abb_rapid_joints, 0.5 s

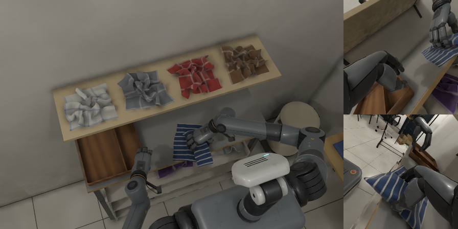R joints 33 48 -61 98 82 -47 -49, 473 -91 24, -1 1 -100, 3 100 1, 68, tips 17 5 124, 28 90 125, 6 89 125, -16 87 121. L joints -14 46 -35 108 -34 -11 67, 471 168 77, 41 -20 -89, -81 37 -46, 26, tips 16 -26 123, 25 -68 125, 6 -68 124, -14 -68 121. Torso joints 706. Base. Camera -73 291 1501, 44 -19 -88, -34 -94 3
T_ROB_R: MoveAbsJ [32.9,48.4,-60.8,98.4,82.4,-47.5,-49.3], vmax, fine, tool0;
T_ROB_R: g_MoveTo 68.1;
T_ROB_R: Set_thumb [17.0,5.1,123.8];
T_ROB_R: Set_index [27.5,90.0,124.5];
T_ROB_R: Set_middle [5.6,89.4,124.9];
T_ROB_R: Set_ring [-16.2,87.5,120.7];
T_ROB_L: MoveAbsJ [-14.4,46.0,-35.0,108.3,-33.7,-10.7,66.7], vmax, fine, tool0;
T_ROB_L: g_MoveTo 25.8;
T_ROB_L: Set_thumb [16.5,-25.8,123.4];
T_ROB_L: Set_index [25.4,-68.0,124.9];
T_ROB_L: Set_middle [5.6,-68.1,124.5];
T_ROB_L: Set_ring [-14.5,-68.4,121.2];
Set_torso [705.6];
Set_base [0.0,0.0,0.0];

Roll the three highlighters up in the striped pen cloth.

T_ROB_R: MoveAbsJ [17.7,34.4,-38.8,97.0,67.7,-64.8,-54.4], vmax, fine, tool0;
T_ROB_R: g_MoveTo 53.4;
T_ROB_R: Set_thumb [17.0,11.7,123.9];
T_ROB_R: Set_index [27.5,87.3,124.8];
T_ROB_R: Set_middle [5.6,88.8,124.9];
T_ROB_R: Set_ring [-16.3,85.2,120.7];
T_ROB_L: g_MoveTo 26.0;
T_ROB_L: Set_thumb [16.6,-26.3,123.4];
T_ROB_L: Set_index [25.3,-67.2,124.9];
T_ROB_L: Set_middle [5.6,-68.2,124.4];
T_ROB_L: Set_ring [-14.4,-68.5,121.2];
